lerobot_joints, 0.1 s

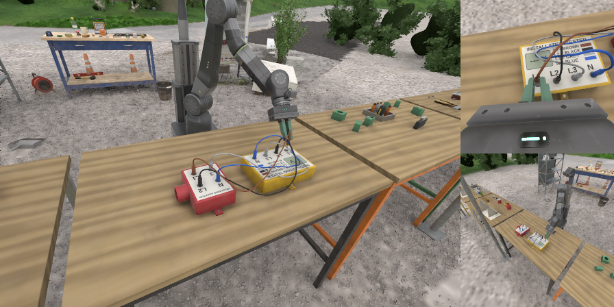R joints -36 24 104 -52 31 80, 566 193 109, 62 -4 -78, -6 -100 0, 11. Torso joints 369. Base. Camera 1113 -337 506, -74 38 -56, 42 91 6
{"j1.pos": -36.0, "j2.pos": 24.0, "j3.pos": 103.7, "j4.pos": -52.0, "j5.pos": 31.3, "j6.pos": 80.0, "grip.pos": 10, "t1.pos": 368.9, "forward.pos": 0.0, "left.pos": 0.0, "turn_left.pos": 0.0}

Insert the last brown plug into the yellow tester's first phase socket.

{"j1.pos": -35.9, "j2.pos": 24.0, "j3.pos": 103.8, "j4.pos": -52.3, "j5.pos": 31.0, "j6.pos": 80.4, "grip.pos": 0, "t1.pos": 368.9, "forward.pos": -0.1, "left.pos": -0.1, "turn_left.pos": 0.0}
